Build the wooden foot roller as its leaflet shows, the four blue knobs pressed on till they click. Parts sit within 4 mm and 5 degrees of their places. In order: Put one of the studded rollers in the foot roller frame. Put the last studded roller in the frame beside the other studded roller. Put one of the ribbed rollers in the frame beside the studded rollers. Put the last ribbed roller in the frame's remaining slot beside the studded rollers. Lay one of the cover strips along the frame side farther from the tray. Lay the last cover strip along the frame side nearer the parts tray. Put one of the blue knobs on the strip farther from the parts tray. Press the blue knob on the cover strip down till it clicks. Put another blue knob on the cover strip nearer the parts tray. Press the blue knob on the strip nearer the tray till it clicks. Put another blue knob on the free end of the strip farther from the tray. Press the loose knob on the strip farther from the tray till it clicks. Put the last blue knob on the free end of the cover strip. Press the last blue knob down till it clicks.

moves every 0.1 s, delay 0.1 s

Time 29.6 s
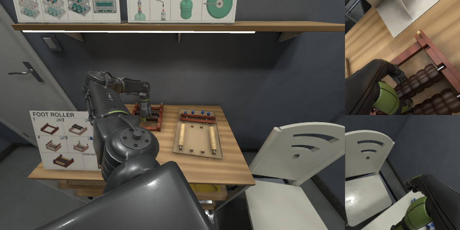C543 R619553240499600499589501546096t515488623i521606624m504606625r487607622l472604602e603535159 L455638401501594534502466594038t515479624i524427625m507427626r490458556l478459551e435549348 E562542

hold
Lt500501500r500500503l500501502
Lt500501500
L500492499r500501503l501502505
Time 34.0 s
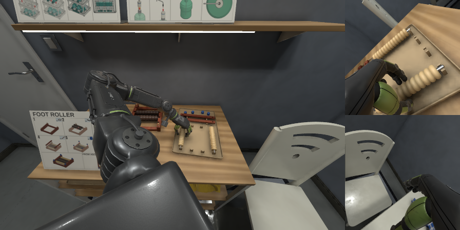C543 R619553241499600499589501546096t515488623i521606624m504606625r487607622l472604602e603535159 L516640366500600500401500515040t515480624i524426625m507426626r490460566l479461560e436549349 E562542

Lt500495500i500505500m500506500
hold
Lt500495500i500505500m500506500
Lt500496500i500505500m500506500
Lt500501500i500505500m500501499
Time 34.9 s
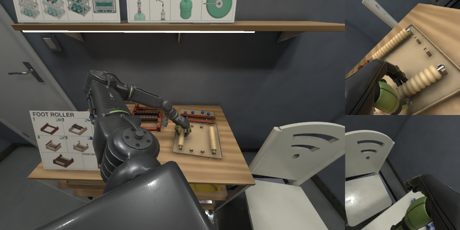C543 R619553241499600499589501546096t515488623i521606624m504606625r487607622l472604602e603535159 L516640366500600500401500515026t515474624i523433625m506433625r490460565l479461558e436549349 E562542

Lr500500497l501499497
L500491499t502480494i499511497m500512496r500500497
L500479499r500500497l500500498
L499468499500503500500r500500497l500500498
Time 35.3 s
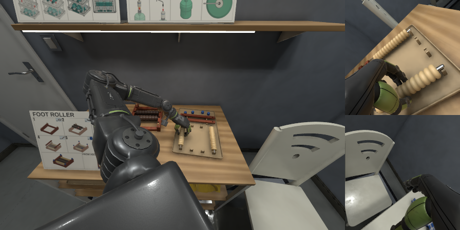C543 R619553241499600499589501546096t515488623i521606624m504606625r487607622l472604602e603535159 L516636366500600500401500515026t515474624i524433625m506433626r490460561l479460555e434548348 E562542

L496462500500509501500
L489466503500515502500r500499497l500499498
L480476507500518502500
L474486509501519502500
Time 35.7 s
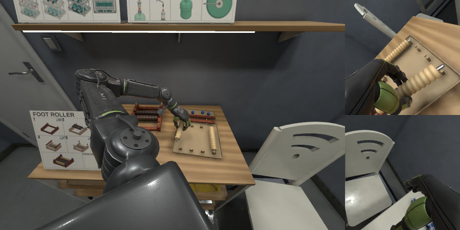C543 R619553241499600499589501546096t515488623i521606624m504606625r487607622l472604602e603535159 L511623368498600501406498534025t515474624i524434625m507434626r490459558l478459553e430546345 E562542

L470492510501519502500r500499499l500499499
L470496509501519502500
L470498509501519502500
L470498510501519502500r499499499l500499499
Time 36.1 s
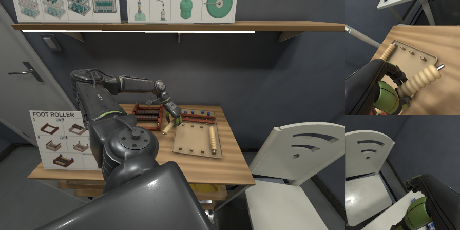C543 R619553241499600499589501546096t515488623i521606624m504606625r487607622l472604602e603535159 L498622372496600503420495559025t515474624i524434625m507434626r490458557l478459552e429546344 E562542

L469498510501519502500
L470499510502519502500e500505501
L470499510502519502500
L470499510502519502500
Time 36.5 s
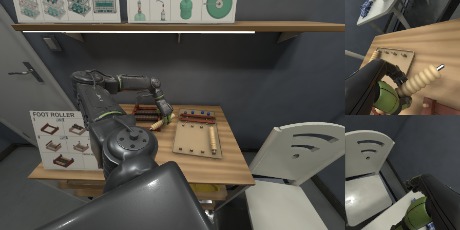C543 R619553241500600499589501546096t515488623i521606624m504606625r487607622l472604602e603535159 L485622377496600507440492580025t515474624i524434625m507434626r490458556l478458551e429547344 E562542

L469499509502519503500
L469498509503519502500
L469499510503519501500
L469499510502519501500
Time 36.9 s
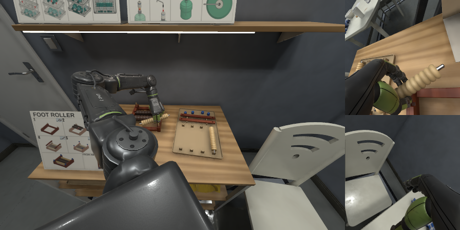C543 R619553240499600499589501546096t515488623i521606624m504606625r487607622l472604602e603535159 L471622382496599512465488593025t515474624i524434625m507434626r489458556l478458551e429547344 E562542

L469499510502519502500
L471500509502518501500
L472502508502517501500
L477504507502515501500
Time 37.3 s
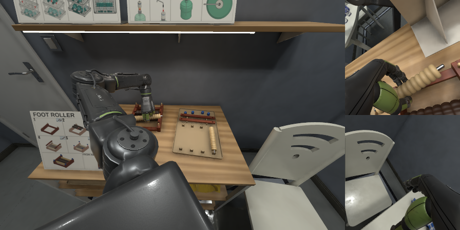C543 R619553240499600499589501546096t515488623i521606624m504606625r487607622l472604602e603535159 L459623387499599515492485599025t515474624i524434625m507434626r489458556l478458551e429546344 E562542

L485505505502512500500
L493504502502507500500
L498502500
hold
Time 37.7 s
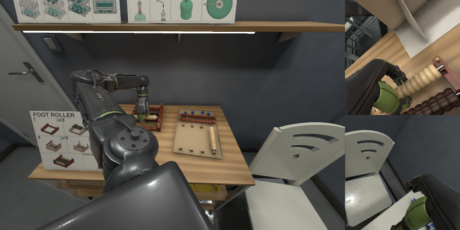C543 R619553240499600499589501546096t515488623i521606624m504606625r487607622l472604602e603535159 L454625389501599517503483598025t515474624i524434625m507434626r489458556l478458551e429546344 E562542

L500498499
hold
L500502499
L500511499500501500500
L501517499
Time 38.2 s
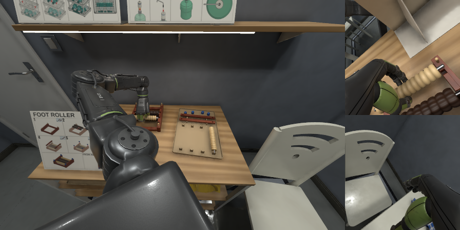C543 R619553240499600499589501546096t515488623i521606624m504606625r487607622l472604602e603535159 L454628389500599517504483598025t515474624i524434625m507434626r489458556l478458551e430547344 E562542

L501518499
L500515499
L500511499
L500508499
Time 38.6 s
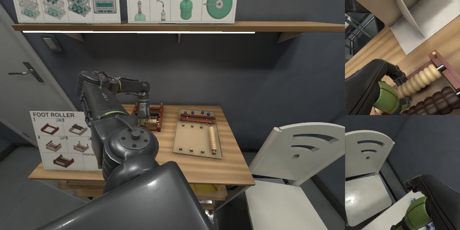C543 R619553240499600499589501546096t515488623i521606624m504606625r487607622l472604602e603535159 L454635388500599517504483598025t515474624i524434625m507434626r489458556l478458551e432548346 E562542

L500506499
L500505499
L500504499
L501502499500500499500
